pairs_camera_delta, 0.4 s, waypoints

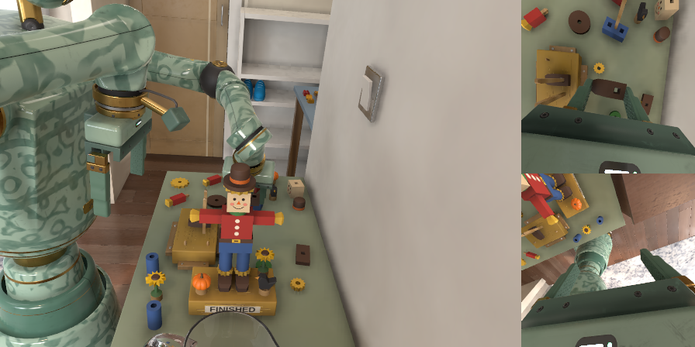R -208 18 581, -17 86 48, -12 47 -87, 110. L -29 57 940, -3 61 79, 99 11 -4, 55. Base. Camera 635, 8 -87 -48

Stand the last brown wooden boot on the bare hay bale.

R: position x=+1 y=+0 z=+1 rotation rx=+0.0 ry=+0.2 rz=-0.4 | L: position x=-23 y=-28 z=-29 rotation rx=+0.7 ry=-6.5 rz=-3.3 grip=-6 | base forward=+0 left=+0 turn_left=+0.0
